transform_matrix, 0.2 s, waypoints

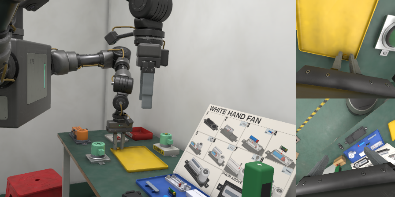R 496 -393 330, 0 0 -100, 0 100 0, 110. L 427 215 20, 0 0 -100, -95 -32 1, 22. Camera 454 -1014 414, 8 99 -13, 100 -7 6
right matrix: -1.000 0.000 0.000 0.496 0.000 1.000 0.000 -0.393 0.000 0.000 -1.000 0.330; gripper: 0.110
left matrix: 0.318 -0.948 -0.004 0.427 -0.948 -0.318 -0.003 0.215 0.002 0.005 -1.000 0.020; gripper: 0.022

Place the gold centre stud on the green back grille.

right matrix: -1.000 0.001 0.000 0.496 0.001 1.000 0.000 -0.394 0.000 0.000 -1.000 0.331
left matrix: 0.318 -0.948 -0.004 0.427 -0.948 -0.318 -0.004 0.215 0.002 0.005 -1.000 0.020; gripper: 0.000
